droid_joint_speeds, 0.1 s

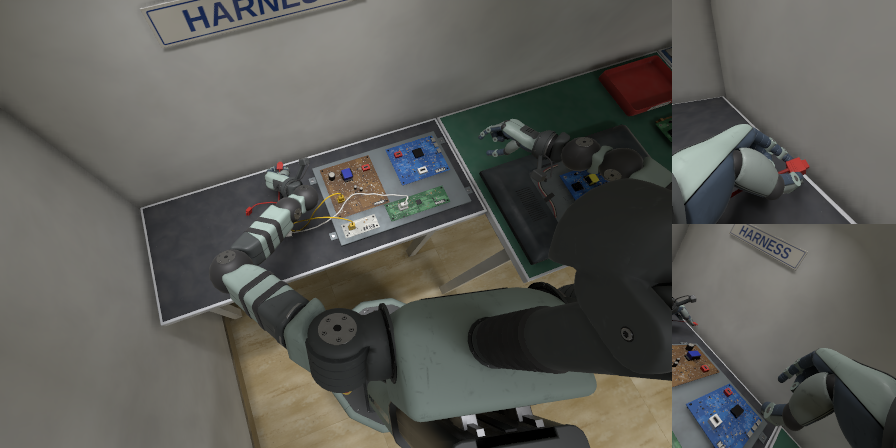R joints 93 81 84 118 23 -3 -75, 505 -224 253, 23 45 -86, 82 38 42, 19, tips 13 17 104, 13 62 105, 5 36 62, -8 34 55. L joints 54 48 95 87 5 69 -4, 620 319 50, 78 -13 -61, -14 -99 4, 7, tips 12 -25 104, 13 -52 106, 5 -37 55, -8 -34 48. Torso joints 762. Base. Camera 73 224 985, 34 -6 -94, -13 -99 1

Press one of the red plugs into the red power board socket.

[0.00, 0.00, 0.00, -0.01, 0.00, 0.00, 0.00, 0.76, 0.000, 0.000, 0.000, 0.000, 0.000, 0.000, 0.000, 0.000, 0.000, 0.000, 0.000, 0.000, 0.03, 0.20, 0.69, 0.51, 0.98, 0.03, -0.25, 1.00, 0.000, 0.000, 0.000, 0.000, 0.000, 0.000, 0.000, 0.004, 0.011, 0.000, -0.010, 0.010, 0.000, 0.000, 0.000, 0.00]
